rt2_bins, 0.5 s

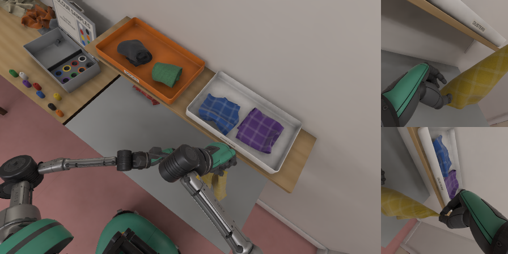R 507 -52 410, -2 -59 -81, 99 10 -10, 0, tips 15 41 125, 17 52 126, 6 45 63, -10 43 56, -22 42 51. L 492 52 187, 5 -90 -43, -100 -6 1, 16, tips 15 -25 124, 15 -69 125, 6 -43 74, -10 -40 66, -22 -39 60. Base. Camera 322 3 978, 38 15 -91, 58 -81 11

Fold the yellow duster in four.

0 128 128 128 128 128 128 255 128 128 128 128 128 128 128 128 128 128 128 128 128 128 128 128 128 128 128 128 128 213 128 128 128 128 128 128 128 128 128 128 128 128 128 128 128 128 128 128
